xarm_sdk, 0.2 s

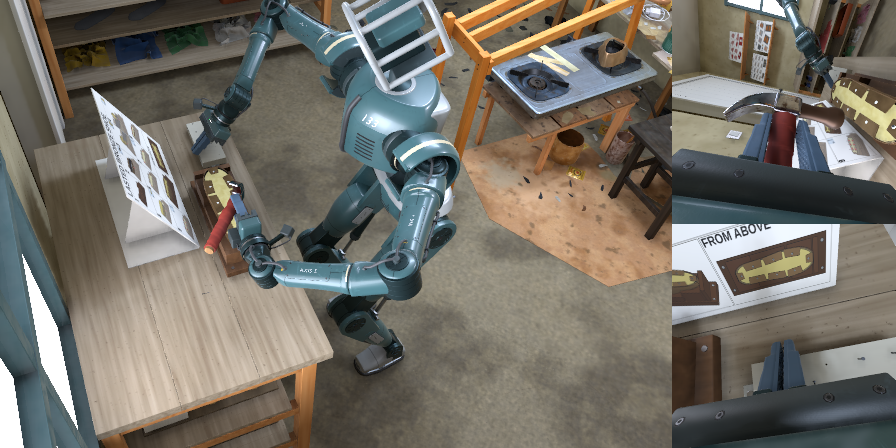R 472 -328 39, 64 0 -76, 1 -100 0, 3. L 480 99 250, -1 -100 0, 1 0 -100, 30. Base. Camera 763 1140 1476, -30 -57 -77, -91 40 7
right.set_servo_cartesian([471.6, -328.5, 38.9, -180.0, -40.2, 0.3])
right.set_gripper_position(22)
left.set_servo_cartesian([479.9, 99.0, 250.1, -89.9, 0.8, 179.5])
left.set_gripper_position(236)
base.move(0.0, 0.0, 0.0)

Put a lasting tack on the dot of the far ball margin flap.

right.set_servo_cartesian([470.1, -328.6, 41.1, -180.1, -38.4, 0.4])
right.set_gripper_position(40)
left.set_servo_cartesian([479.7, 98.9, 250.9, -89.7, 0.8, 179.5])
left.set_gripper_position(1)
base.move(-0.1, -0.1, 0.0)
